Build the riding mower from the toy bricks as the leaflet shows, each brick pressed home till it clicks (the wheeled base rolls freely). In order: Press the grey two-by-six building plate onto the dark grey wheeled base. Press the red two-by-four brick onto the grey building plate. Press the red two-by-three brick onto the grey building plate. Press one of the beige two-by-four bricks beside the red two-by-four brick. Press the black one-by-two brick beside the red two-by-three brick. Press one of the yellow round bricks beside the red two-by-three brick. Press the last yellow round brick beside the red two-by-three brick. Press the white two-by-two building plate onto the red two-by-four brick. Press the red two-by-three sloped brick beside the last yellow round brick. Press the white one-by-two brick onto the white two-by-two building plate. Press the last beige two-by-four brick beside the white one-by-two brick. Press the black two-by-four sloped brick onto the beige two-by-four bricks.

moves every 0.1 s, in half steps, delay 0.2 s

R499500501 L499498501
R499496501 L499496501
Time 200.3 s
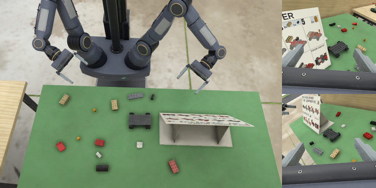C564 R427733390580534450441524423110e397673484 L563739376433535435429493570110e548673448

R499486501e500486500 L499486501e500486500
R500472500e499472499 L500472500e501472499
R500460500e499460499 L500458500e500460500
R499452501e501458504 L500450500e497456503
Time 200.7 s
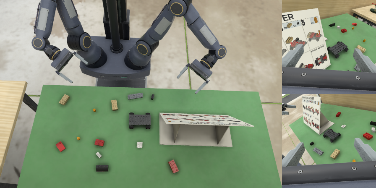C564 R427731390580534450441524423110e397672484 L562737376433535435429493570110e547672448

R499446501e503458506 L499446501e496454504
R499446501e503456506 L499448501e497454503
R499452501e501456501 L499454501e500456500
R499456501e500456500 L499456501e500456500
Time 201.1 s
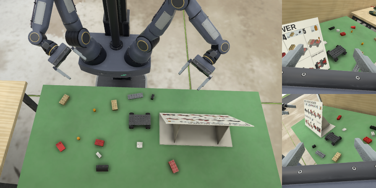C564 R427721390580534450441524423110e397664485 L562727376433535435428494570110e547663449

R500458500e499456499 L499456501e500456500
R500458500e499456499 L499456501e500456500
R499458501e500456497 L500456500e501456499
R499458501e500456497 L500458500e501458499
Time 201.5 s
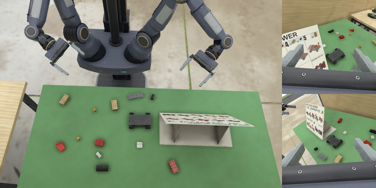C564 R427711390579534450441524423110e397654485 L562717376433535435428493570110e547654449

R499458501e500456500 L499458501e501458499
R499456501e500458500 L499456501e500458500
R499456501e500458500 L499456501e500458500
R499460501e499456499 L499458501e501458499
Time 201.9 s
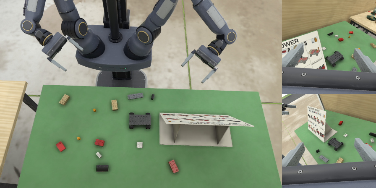C564 R427702390580534450441524423110e397645485 L563709376433535435428493570110e547645449

R499468501e496454493 L499468501e504458496
R500482500e496468493 L499482501e506472495
hold
L500498500
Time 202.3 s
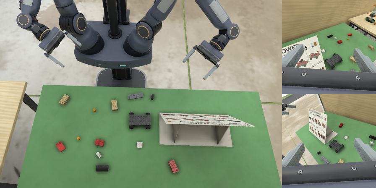C564 R427695390579534450441524423110e397636485 L562701376433535435429493570110e547636448

hold
hold
hold
R499498501 B500502499
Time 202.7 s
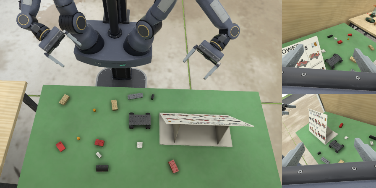C564 R427695390579534450441524423110e397634484 L563701376433535435428493570110e548635448

B502509495
B504519489
B506531482
B509542476
B511551471
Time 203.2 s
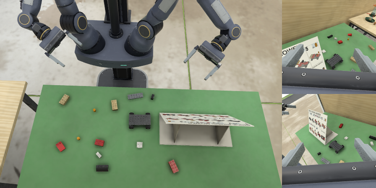C564 R429695390579533448440524424110e400634484 L564700374432535435429494571110e551635446

B512556468
B514562465
B515566463
B515567462
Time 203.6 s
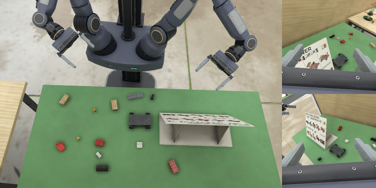C564 R443695388574534442434524429110e421634484 L576701361427535441435493576110e568635434

B515568461
B515565462
B514561465
B512556467
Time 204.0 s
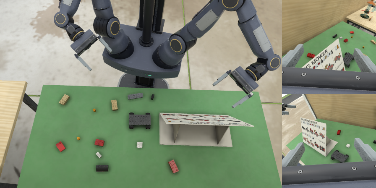C564 R459695383568534435427524436110e451634481 L590701344422535448443493582110e592635415

B510549472
B508540477
B507531483
B504520488
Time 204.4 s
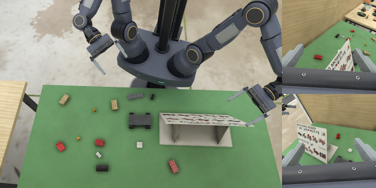C564 R477695377561534428421524444110e476634476 L603701324417535457452493588110e609635397

hold
hold
hold
hold
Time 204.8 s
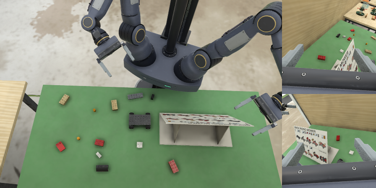C564 R483695374558534426419524447110e485634473 L606701316415535461456493589110e615634390

hold
hold
hold
hold
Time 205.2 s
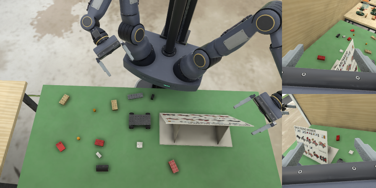C564 R482695374558534426419524447110e485634473 L606701317415535460455493589110e615635390

L479500516500510497500
L458506531503520494500
L436526545503528492500
L423548555505534490500
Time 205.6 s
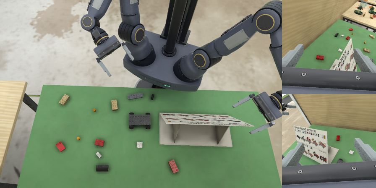C564 R482695374558534426419524447110e485634473 L605701318414536462458494590110e615634390

L420560557503536489500
L421562556502536487500
L424564556502536487500
L422566557502538487500
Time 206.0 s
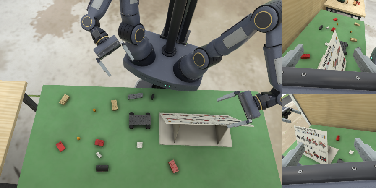C564 R482695374558534426419524447110e485634473 L588711329411543486481493598110e614634391

L424564556500538489500
L425564555499538487500
L425564555498536489500
L425566555496536487500
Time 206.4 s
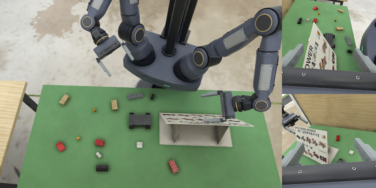C564 R482695374558534426419524447110e485634473 L572725341414551510508493599110e615635386

L430564554496536487500
L430564554495536488500
L431562552493536490500
L430562551493536490500
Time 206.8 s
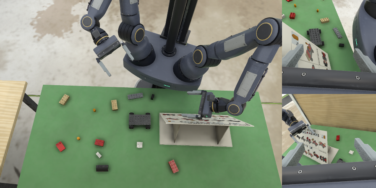C564 R482695374558534426419524447110e485634473 L556739352425558530533494594110e616639376

L430562551493536490500
L428564552492536491500
L431562549490534493500
L431564549490536493500e426550419
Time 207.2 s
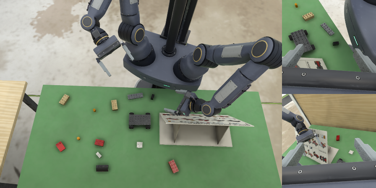C564 R482695374558534426419524447110e485634473 L541752362439565546556495582110e611645360

L431564549490536493500
L431562547489536494500
L430562548489536494500
L430562548487536495500
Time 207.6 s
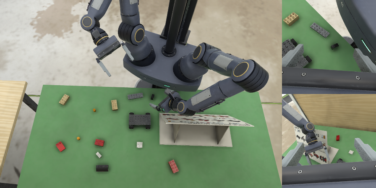C564 R482695374558534426419524447110e485635473 L529764371454570554573496568110e596656343

L433562548489536497500
L436560545487534498500
L434562544487534498500
L434560544489534500500
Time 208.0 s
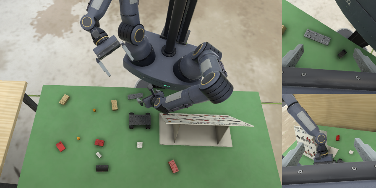C564 R482695374558534426419524447110e485635473 L512779382474576559590498543110e569665336

L443552539490530501500
L456538529493524501500
L477520516494512500500
L494506505497504500500
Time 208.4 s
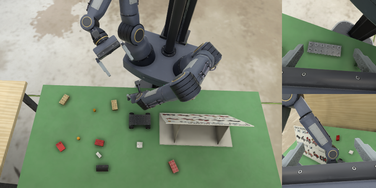C564 R482695374558534426419524447110e485635474 L499791390488581557598500521110e544674341

L503500500
hold
hold
hold
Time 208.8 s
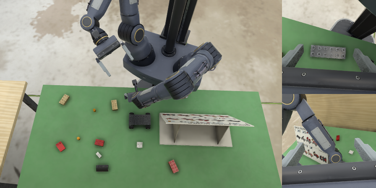C564 R482695374558534426419524447110e485635473 L497793392490582556598500518110e539676344

hold
L504496502
hold
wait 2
L500514508
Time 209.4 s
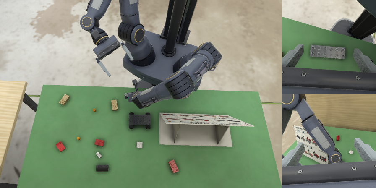C564 R482695374558534426419524447110e485635473 L497792392490582556598500518110e539676344

L498530513
L500536511
L501530504
L501524501
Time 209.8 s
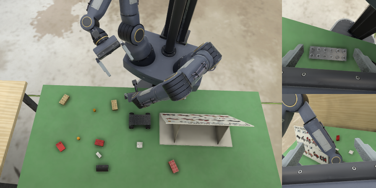C564 R482695374558534426419524447110e485635473 L497796393490582557598500518110e537679344

L501518501
L501510501
hold
hold
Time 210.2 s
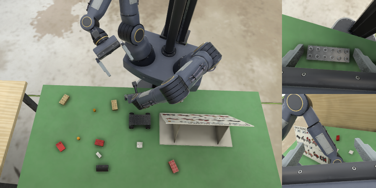C564 R482695374558534426419524447110e485635473 L497801393490582556598500518110e535684343

L503498500499500501460
L503498500499500501460
L501498501500500500460
hold
L501500501500500500460
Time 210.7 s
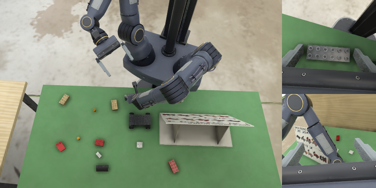C564 R482695374558534426419524447110e485635473 L497801393490582556598500518110e535684343

L501500501500500500460
L503500500500500500490
L503500500500500500490
L503500500500500500490
hold
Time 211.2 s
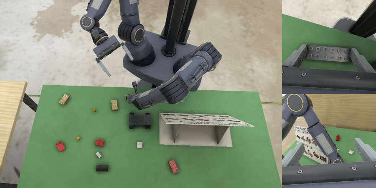C564 R482695374558534426419524447110e485635473 L497801393490582556598500518094e535684343

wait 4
L503476494500498500500
L503454486499492501500
L505452479499480501500
L504468475500468500500
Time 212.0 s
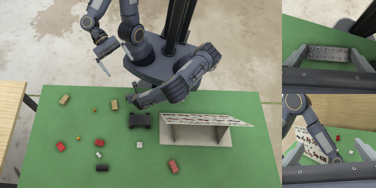C564 R482695374559534426419524447110e485635473 L497798392489582556598500519094e536682343

L503478468503462500500
L504482466501462501500
L504484463500460500500
L506486462500460500500
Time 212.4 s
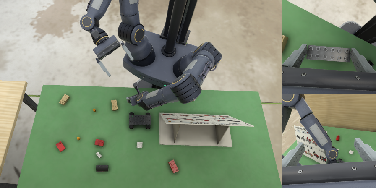C564 R482695374559534426419524447110e485635473 L497792386477582552591500541094e545676340

L506488462500462500500
L506490459499460501500
L505492461499460501500
L506492459500460500500
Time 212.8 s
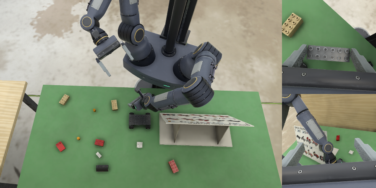C564 R482695374559534426419524447110e485635473 L498789378463582544576500565094e555674336

L506492459500462500500
L506494459500462500500
L506494459500460500500
L507494458500460500500
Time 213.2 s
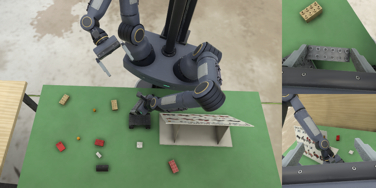C564 R482695374559534426419524447110e485635473 L499788369452582531555500584094e565674332

L509496459499462501500
L509496459499462501500
L509498459500462500500
L507502458500460500500
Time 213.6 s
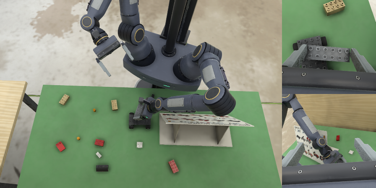C564 R482695374558534426419524447110e485635473 L501787360445582516529501596094e575677328

L507512464500468500500
L507520469499478501500
L507516480499488501500e510522491
Le503506497
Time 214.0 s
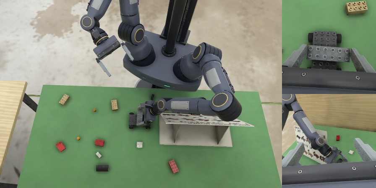C564 R482695374558534426419524447110e485635473 L502788352443582502504500600094e583683325

hold
hold
hold
hold
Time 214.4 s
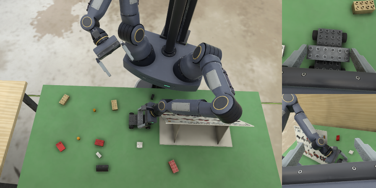C564 R482695374558534426419524447110e485635473 L503790350442582500501501600094e584686324

L499498501
hold
hold
L501500501
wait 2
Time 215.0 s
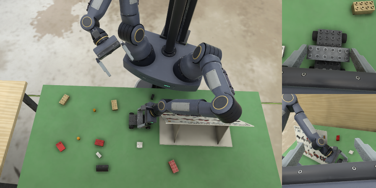C564 R482695374558534426419524447110e485635473 L502790350442582500501501600094e584685324

L499502501501500499500
L499504501
L500506503
L503508503
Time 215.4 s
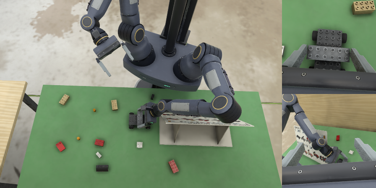C564 R482695374558534426419524447110e485635473 L502790350443582500501500600094e583686324

L501506501
hold
L501502501
hold
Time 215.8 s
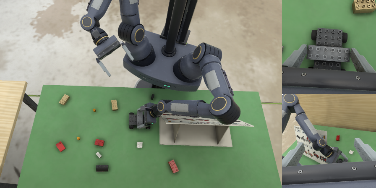C564 R482695374558534426419524447110e485635473 L502792350443582500501500600094e583687324

L501502501
L501502501
L501502501
hold
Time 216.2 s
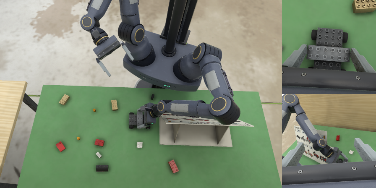C564 R482695374558534426419524447110e485635473 L502792350443582500501500600094e583688324

hold
L501512501
L504520502500500497500
L507526502
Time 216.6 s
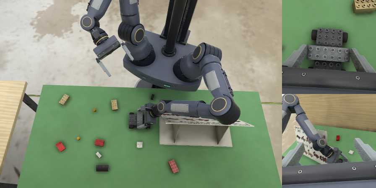C564 R482695374558534426419524447110e485635473 L502792350443582500501500600094e583688324

L504526502500498494500
L504524502
hold
L501512501501500499500
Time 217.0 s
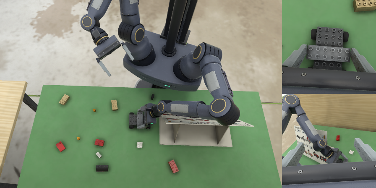C564 R482695374558534426419524447110e485634473 L502794350443582500501501600095e583690323

L501504501
L499502501
hold
L501502501
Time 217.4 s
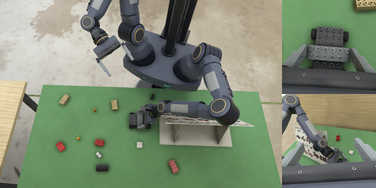C564 R482695374558534426419524447110e485635473 L502794350443582500501501600094e583690323

hold
hold
hold
hold
